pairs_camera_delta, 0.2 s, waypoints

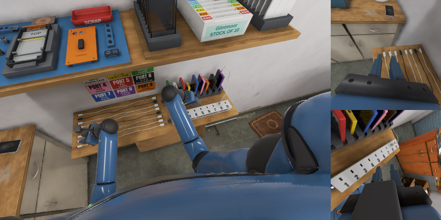R 165 -41 792, 66 13 74, 74 -26 -61, 26. L -416 147 742, -78 33 53, 1 -84 54, 24. Base. Camera 839, 0 -52 -86

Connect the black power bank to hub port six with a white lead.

R: position x=-60 y=+27 z=+7 rotation rx=-20.9 ry=-2.0 rz=-31.6 grip=+3 | L: position x=-30 y=+12 z=+10 rotation rx=+0.0 ry=-5.3 rz=-3.4 grip=+3 | base forward=+0 left=-1 turn_left=+0.0
